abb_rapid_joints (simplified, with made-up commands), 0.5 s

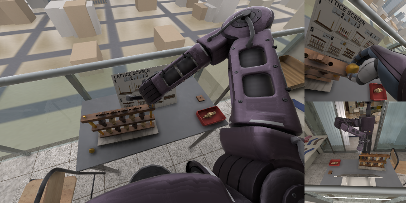R joints 110 30 -127 133 57 -78 130, 415 -92 280, -8 4 -100, 93 -36 -9, 20, tips 12 24 104, 20 56 104, 5 56 104, -9 36 47, -18 35 43. Torso joints 811. Base. Head -15 54. Camera 121 -23 722, 56 -14 -81, -25 -97 0
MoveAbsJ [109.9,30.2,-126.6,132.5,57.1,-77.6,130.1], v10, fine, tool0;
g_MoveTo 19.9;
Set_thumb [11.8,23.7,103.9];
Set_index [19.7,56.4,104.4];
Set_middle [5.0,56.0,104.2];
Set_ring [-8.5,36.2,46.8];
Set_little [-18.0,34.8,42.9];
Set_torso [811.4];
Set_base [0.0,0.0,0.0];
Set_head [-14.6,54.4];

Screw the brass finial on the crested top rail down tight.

MoveAbsJ [117.6,12.2,-134.6,118.2,91.0,-76.4,166.3], v150, fine, tool0;
g_MoveTo 4.9;
Set_thumb [18.7,54.2,89.8];
Set_index [18.0,41.4,99.5];
Set_middle [4.8,42.3,98.5];
Set_ring [-9.0,35.7,47.1];
Set_little [-17.7,34.8,43.0];
Set_torso [810.1];
Set_base [0.0,0.1,0.0];
